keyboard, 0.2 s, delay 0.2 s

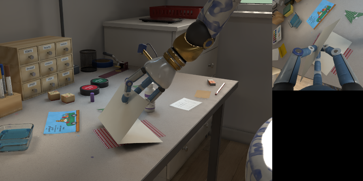R -18 282 764, -72 70 2, 66 66 36, 4, tips 0 -10 147, 9 5 147, -9 5 147. Camera 379, 0 32 95, 100 0 0

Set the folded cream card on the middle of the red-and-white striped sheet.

> f3 w1 x1
